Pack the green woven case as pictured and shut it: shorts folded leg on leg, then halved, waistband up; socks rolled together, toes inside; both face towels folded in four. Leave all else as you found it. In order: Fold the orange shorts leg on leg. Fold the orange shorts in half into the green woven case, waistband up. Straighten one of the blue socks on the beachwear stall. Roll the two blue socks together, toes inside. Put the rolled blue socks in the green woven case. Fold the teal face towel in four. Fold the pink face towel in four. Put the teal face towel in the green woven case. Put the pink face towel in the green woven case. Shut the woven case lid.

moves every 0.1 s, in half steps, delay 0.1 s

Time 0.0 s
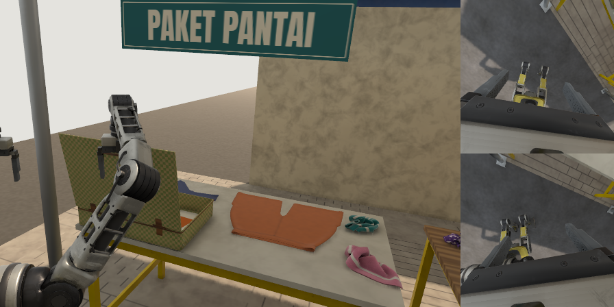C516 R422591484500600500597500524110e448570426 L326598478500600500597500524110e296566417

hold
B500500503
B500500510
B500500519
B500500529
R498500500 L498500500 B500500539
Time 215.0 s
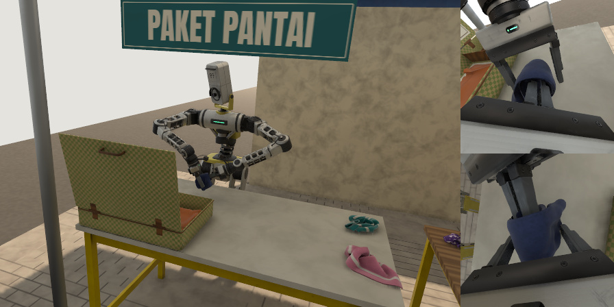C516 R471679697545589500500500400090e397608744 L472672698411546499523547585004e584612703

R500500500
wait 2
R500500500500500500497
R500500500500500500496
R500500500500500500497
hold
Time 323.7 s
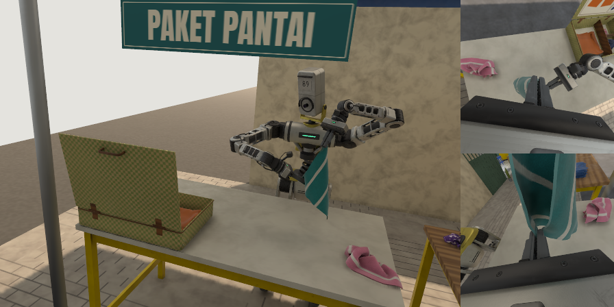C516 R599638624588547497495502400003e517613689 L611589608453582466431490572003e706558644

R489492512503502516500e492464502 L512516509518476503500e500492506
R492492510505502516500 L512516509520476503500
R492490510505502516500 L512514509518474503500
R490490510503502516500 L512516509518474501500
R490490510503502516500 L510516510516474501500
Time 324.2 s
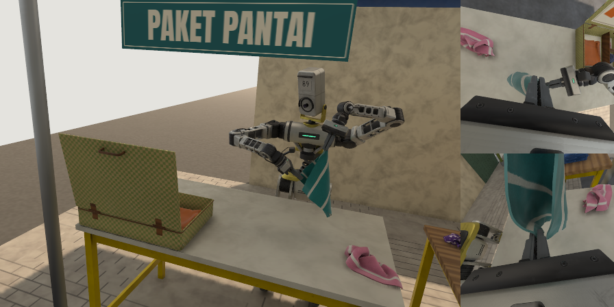C516 R597636627580560497493505400003e515605690 L615594610459586470417478551003e706557645

R489492512505502516500 L510516508516474501500
R490492510505504516500 L512516509516474501500
R490490510503504514500 L512516509516474501500
R492490510503502516500 L512516509516474501500
R492492510505502516500 L512514509516474501500e498492506
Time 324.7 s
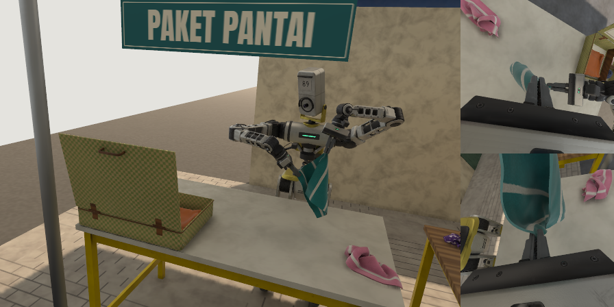C516 R594633629570571497489507401003e514598690 L618598612465590475408472526003e706556646

R492492510503504516500 L512516509516472499500
R489490512503504516500 L512516509514472499500
R490490510503504516500 L512516509514472499500
R492492510503504516500e506468498 L512516509514472499500
R492492510503504516500 L510516508512472499500
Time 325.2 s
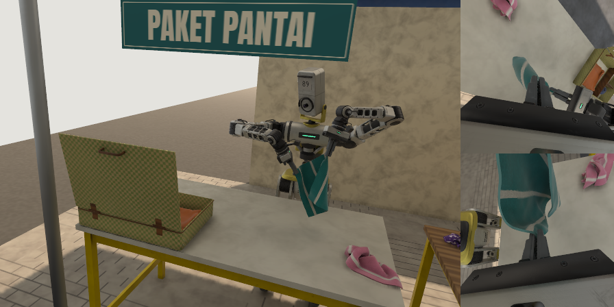C516 R591631632558581498485508401003e515591690 L621603615472594479404471497003e705555647

R490490510503504514500 L510516508512472499500
R490490510503504514500 L512514509514472499500
R490490510503504516500 L512516509514472499500
R492490510503504516500 L512516509512472497500
R491492512503504516500 L512516509510472496500e496490506
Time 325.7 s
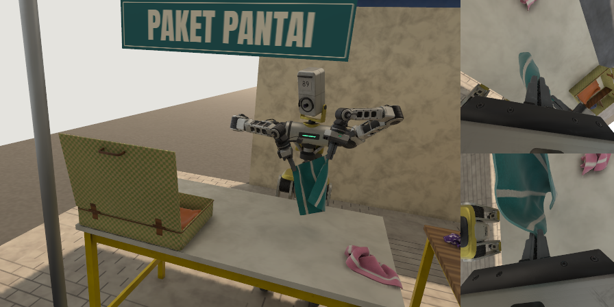C516 R589628635546589498481508402003e516584690 L624607617478596484409474468003e705554647

R489492512501504516500 L510514508510472496500
R490490510501504516500 L512516511510472496500
R490492510503504516500 L512516509510470496500
R490492510503504516500 L512516509510470496500
R492492510501504516500 L510516508510472496500
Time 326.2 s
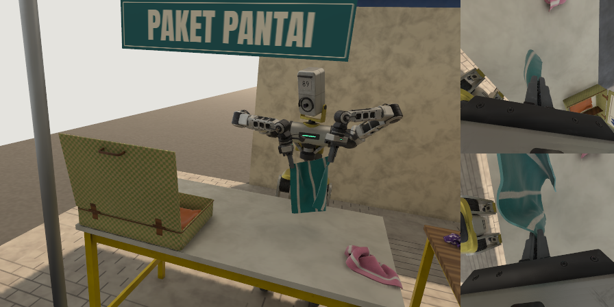C516 R586626638532595499476507403003e518578690 L627611619485598489420481443003e704552648

R492490510501504516500 L512516509510472496500
R490490510501506516500e512472503 L512516509508470494500
R490490510501506516500 L512514509506470494500
R489490512501504516500 L512514509506470494500e498506494
R492490510501504516500 L512516509508472494500
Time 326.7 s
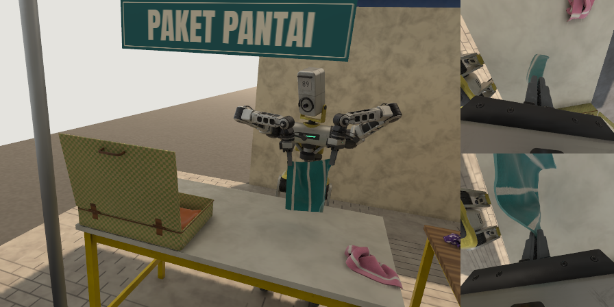C516 R583624640518598499471504404003e521572690 L630615622492599493438490422003e702552648

R492492510501504516500 L512518509508472494500
R490492510501504516500 L510516508506470494500
R490492510501504514500 L508512508504474494500
R494494506499504512500 L508512508504478494500
R496496506500504508500 L508510506504484496500
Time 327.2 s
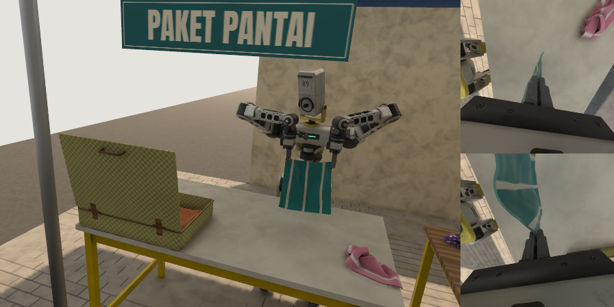C516 R581621643504600500468501405003e524567690 L632619624498600498460497408003e701552647

R498496504502502506500 L504506502504488498500
L502502500
hold
hold
hold
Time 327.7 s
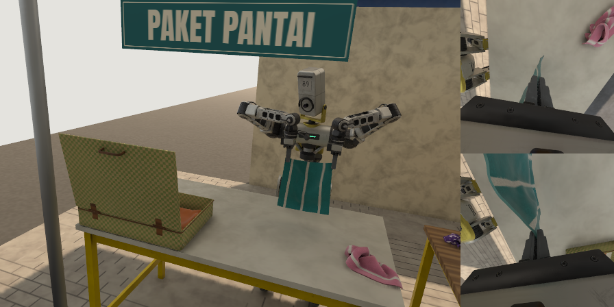C516 R580621643500600500467500406003e525565690 L633621624500600500467500406003e701552647

hold
hold
hold
hold
hold
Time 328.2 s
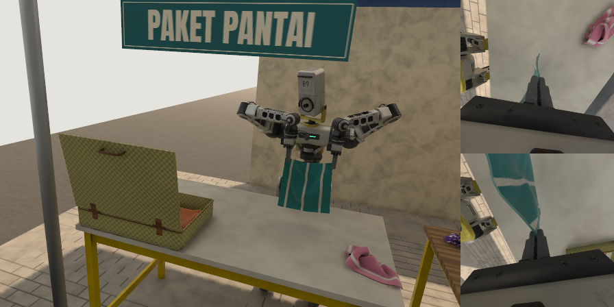C516 R580621643500600500467500406003e525565690 L633621624500600500466500406003e701552647

hold
hold
hold
hold
hold
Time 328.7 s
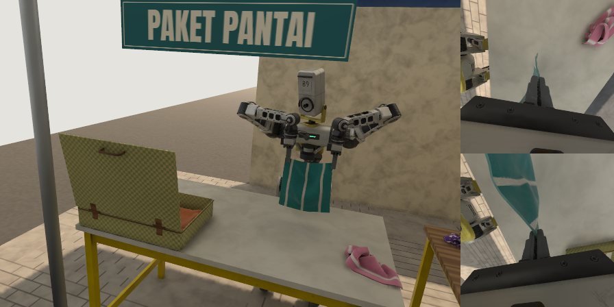C516 R580621643500600500467500406003e525566690 L633621624500600500466500406003e701552647

hold
hold
hold
hold
hold
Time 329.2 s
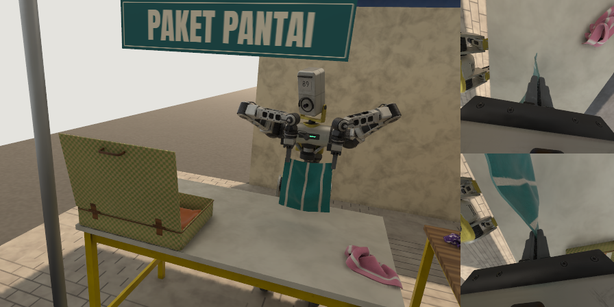C516 R580621643500600500467500406003e525565690 L633621624500600500466500406003e701552647

hold
R495502520 L499502518
R488506540 L496506538
R483510557 L494510554
R479514565e464500544 L491514562
R479518559 L491518558
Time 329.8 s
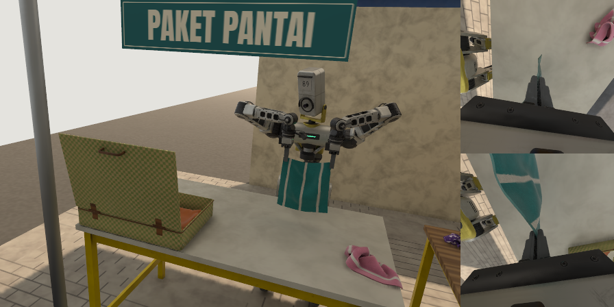C516 R578622651500600500467500406003e521566694 L633622631500600500466500406003e701551648

R480522549 L492522546e488486505
R482526535500500500500 L493526532e486490501
R487528521 L493528520
R494532506 L496532506
R494536492 L496536492
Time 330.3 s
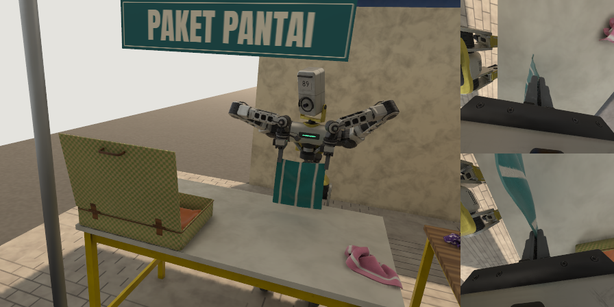C516 R573628662500600499467500406003e514568703 L630628642500600500467500406003e698549649

R493542478 L493542480
R489546467 L489546467
R486548463 L488548461
R486546461 L486548461
R486544461 L486544461
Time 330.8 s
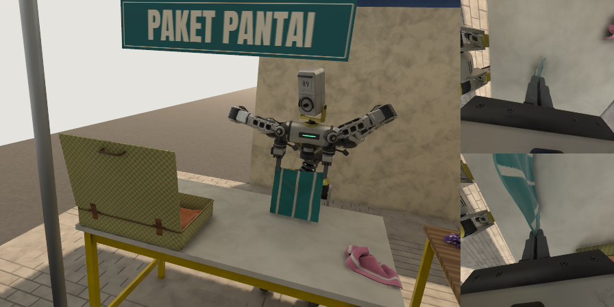C516 R571640656500600500467500406003e513574699 L628640636500600500466500406003e693553643

R488540461e507514482 L486540461
R488538461 L488536461
R486536459 L488536461e475518485
R486536459 L486536459e473520485
R486534459 L486534459e477528481
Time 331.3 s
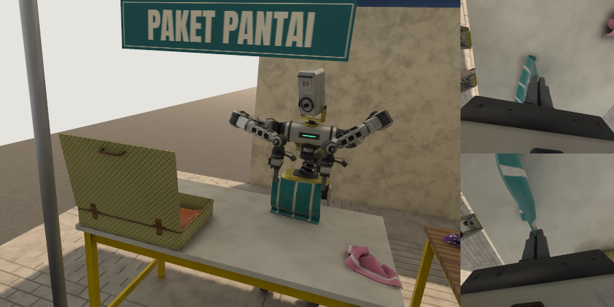C516 R567651646500600500467500406003e515580693 L625651626500600500466500406003e686560637

R486532457 L484534457e485538477
R484532455 L484532457e487546475
R484534455 L486532457e487544479
R484532455 L486532455e487544481
R484530457 L484532455e487548481
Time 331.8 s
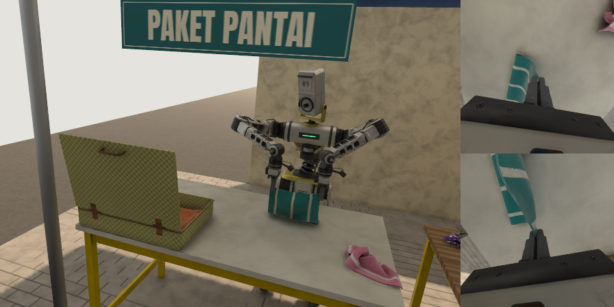C516 R563660634500600500467500406003e518585687 L620660614500600500466500406003e681570631

R486530457 L484530455e483546483
R486528455 L484528455e476536489
R484528453 L484528455
R484526453 L484528455
R484526455 L484526455
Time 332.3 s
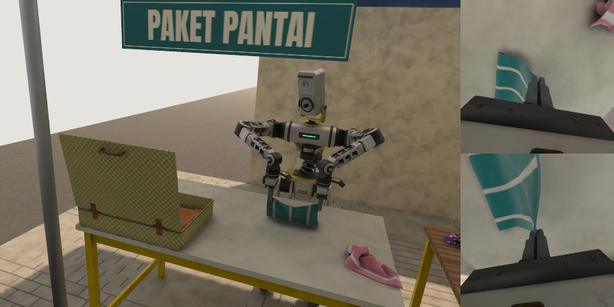C516 R559668622500600500467500406003e523592681 L616668602500600500466500406003e676581627

R486522459 L486522459
R488518465 L488518465
R491514474 L491514474
R495510482 L495510482
R496504490 L496504490
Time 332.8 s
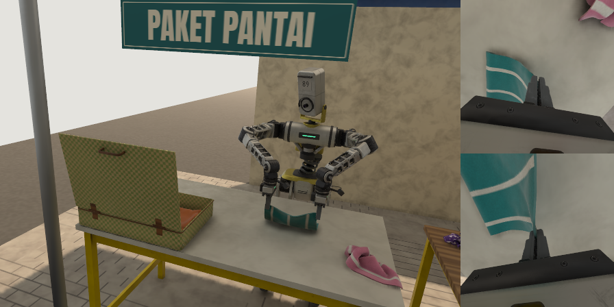C516 R555674612500600500467500406003e529598676 L613674592500600500467500406003e669590626

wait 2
R500500500
hold
R500498498
R498490496498502502500 L498490496498500500500
R496480492494502502500 L496478492494500502500
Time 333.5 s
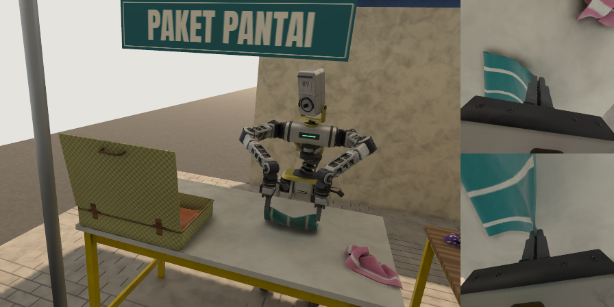C516 R555674611500600500467500406003e530599676 L612674591500600500466500406003e668590626

R495468488492500502500e496476504 L495468486492498504500
R493460482490500504500 L495462480490498504500
R493458478490500506500 L493460476490500504500e500474504
R491462474490500506500 L491460474488500503500e496474504
R489464469488500505500 L489464471486500503500e496480504
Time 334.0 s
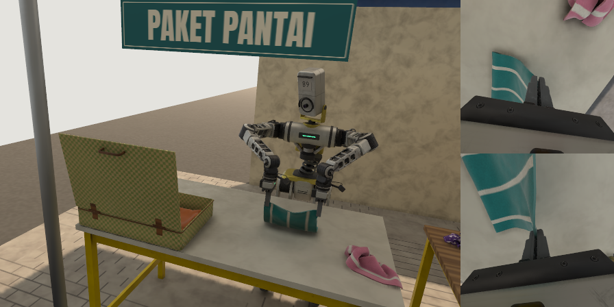C516 R554666607497600492467492406003e529593676 L611666587497600493467492406003e670585627

R487468467484500505500 L489468467486500505500e500484504
R486470463480502505500 L488470463482500507500
R486476463478500507500 L488476463480500507500
R491490476486500505500 L491492476486500503500e506508498
R496508492 L496510490
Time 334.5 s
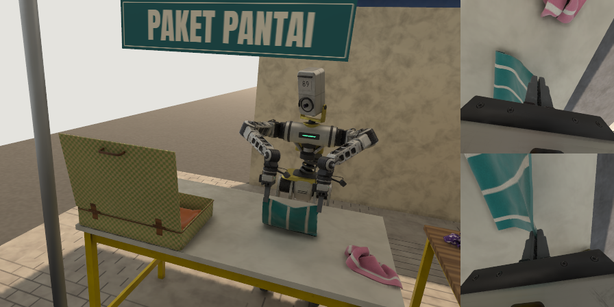C516 R550657598492597477467476409003e530589677 L608657578492597477468476408003e669581628

R500528498 L500528498
R500540500 L500538500
R500546500 L500546500
R500548500 L500548500
R500542500 L500542500
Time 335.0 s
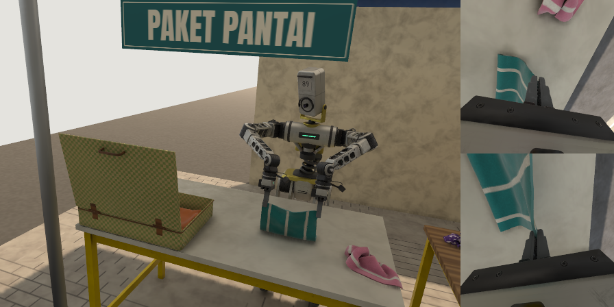C516 R550665597491597476467474409003e530593676 L607665577492597475468474409003e669587627

R500532500 L500532500
R500518500 L500518500
hold
hold
hold
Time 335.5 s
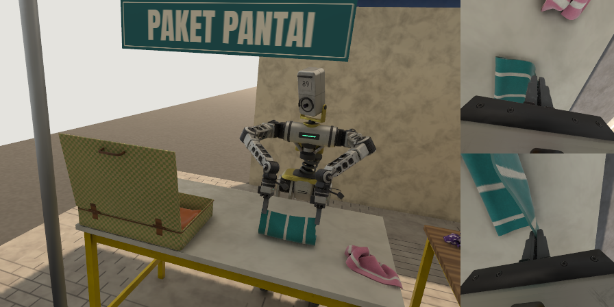C516 R550672597491597476467474409003e531597675 L607672577492597475468474409003e668591626

hold
hold
hold
hold
hold
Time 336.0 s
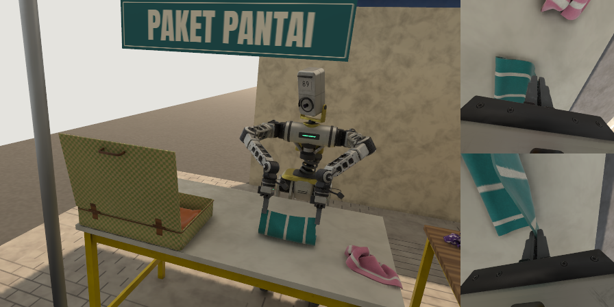C516 R550672597491597476467474409003e531597675 L607672577492597475468474409003e668591626

hold
hold
hold
R500488502500500500500 L502488502502500500500
R502474504502500498500e500482498 L502474506504500500500
R504460510506500498500e500474500 L504460510506500500500
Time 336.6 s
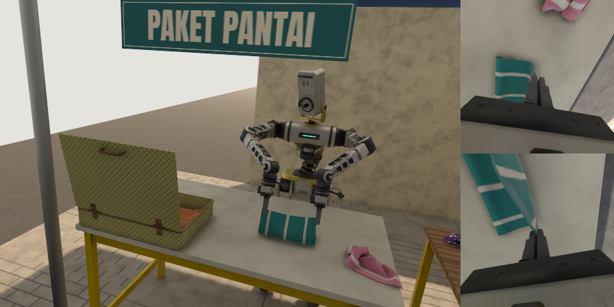C516 R550671597491597476467474409003e531597675 L608671577492597476468475409003e668590626

R505454514508500498500e498472504 L505452514508500498500
R505450518508500496500 L507448516508500496500
R505452520508500496500 L507452520508500496500
R507454524508500496500 L509456524508500498500
R509456524508498498500 L509458524508500498500
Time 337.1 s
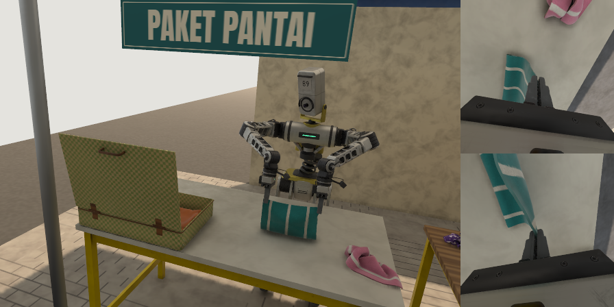C516 R551659601494598482467481408003e529590677 L609659581494598482468481407003e671584627

R511460529510500496500 L511458529510500496500e510472506
R511460531512500497500 L511458531512500497500e506472506
R512460537512500495500 L512460537512500495500
R514462541514500495500 L514464543514500495500
R514472545514500495500e493476512 L516472547514500495500
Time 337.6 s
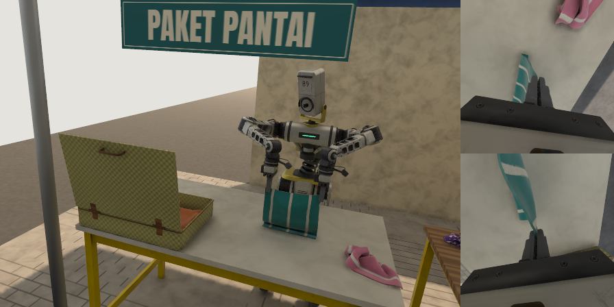C516 R554648609497600491467491406003e527584680 L612648589497600491467491406003e675577628

R516482547512500497500e491478514 L516480545512500497500
R518492547508500498500e485490515 L516490545508500498500
R518498547e481494519 L516498547
R516502547 L518504547
R516504549 L518506547
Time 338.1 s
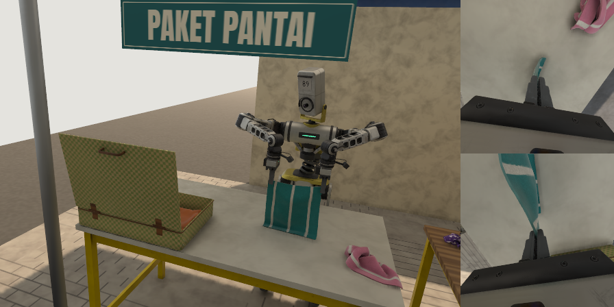C516 R558643621500600499467499406003e523580684 L616643601499600500467499406003e681572630

R516506543 L516506543
R512506537 L512506539
R509506528 L509506528
R507506522 L507506520e506492504
L503504512
